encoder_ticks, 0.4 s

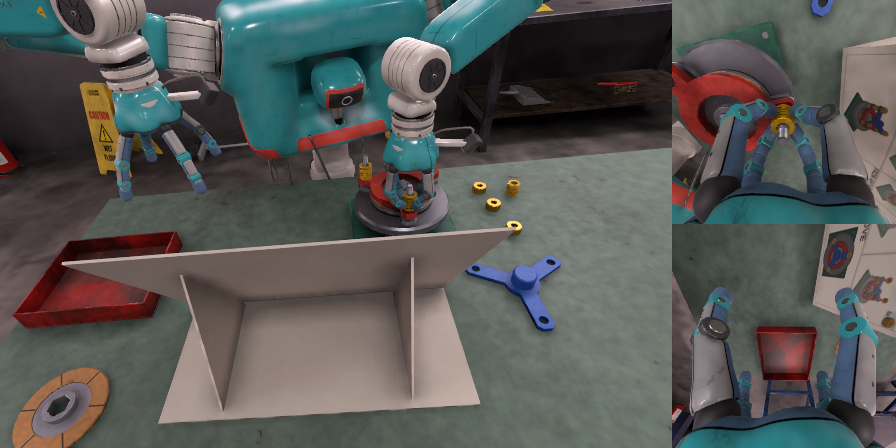R joints 106 97 -85 130 115 -89 116, 326 -339 224, -1 0 -100, 47 -88 -1, 126, tips 0 -73 123, 72 0 123, 0 72 123, -72 0 123. L joints 111 28 -97 93 -69 69 95, 415 9 115, -1 1 -100, 97 25 -1, 20, tips 0 18 123, 19 0 123, 0 -15 123, -15 0 123. Torso joints 403. Base. Camera 854 -246 490, -74 21 -64, 34 94 -9
3253,3147,1075,3523,3353,1038,3362,126,0,-73,123,72,0,123,0,72,123,-72,0,123,3305,2366,945,3110,1261,2836,3134,20,0,18,123,19,0,123,0,-15,123,-15,0,123,403,0,0,2048

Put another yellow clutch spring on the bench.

3254,3146,1075,3523,3353,1038,3363,126,0,-73,123,72,0,123,0,72,123,-72,0,123,3351,2406,986,3102,1313,2900,3104,4,0,10,119,9,0,119,0,-4,117,-5,0,118,403,0,0,2048
